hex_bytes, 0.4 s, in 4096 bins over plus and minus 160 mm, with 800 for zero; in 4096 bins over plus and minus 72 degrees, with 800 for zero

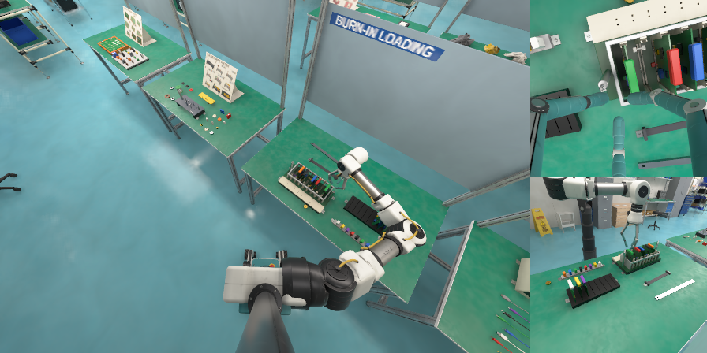R 427 1000 484, -1 100 0, -8 0 100, 28, tips 0 -21 200, 17 10 199, -18 10 200. Base. Camera 1198, 0 88 47, 100 1 0

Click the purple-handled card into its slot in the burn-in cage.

3FD5D17FD7F87FCC12D5A8008008007FE80680F800800800800800800
